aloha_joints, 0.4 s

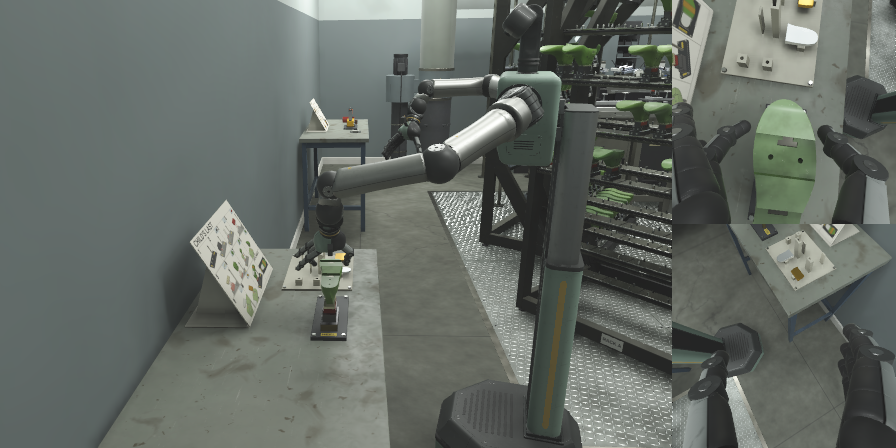R joints 95 78 -95 110 -60 27 141, 498 -284 332, 13 61 -78, 98 -20 1, 126, tips 0 -75 145, 23 74 147, 0 74 147, -23 74 147. L joints 56 58 -61 55 -73 17 101, 576 438 145, 17 -49 -85, -95 -33 0, 78, tips 0 49 145, 23 -98 133, 0 -47 147, -23 -95 135. Torso joints 926. Base. Camera 98 1875 773, 29 -90 -32, -95 -30 -1
[0.976, 1.004, -1.061, 0.968, -1.281, 0.294, 1.765, 0.62, 0.000, 0.049, 0.145, 0.023, -0.098, 0.133, 0.000, -0.047, 0.147, -0.023, -0.095, 0.135, 1.655, 1.353, -1.667, 1.915, -1.040, 0.468, 2.462, 1.00, 0.000, -0.075, 0.145, 0.023, 0.074, 0.147, 0.000, 0.074, 0.147, -0.023, 0.074, 0.147, 0.926, 0.000, 0.000, 0.000]

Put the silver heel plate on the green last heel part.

[0.962, 1.047, -1.016, 1.054, -1.284, 0.283, 1.834, 0.53, 0.000, 0.043, 0.145, 0.023, -0.102, 0.129, 0.000, -0.041, 0.146, -0.023, -0.103, 0.129, 1.655, 1.354, -1.666, 1.917, -1.040, 0.468, 2.462, 1.00, 0.000, -0.075, 0.145, 0.023, 0.074, 0.147, 0.000, 0.074, 0.147, -0.023, 0.074, 0.147, 0.926, 0.000, 0.000, 0.000]
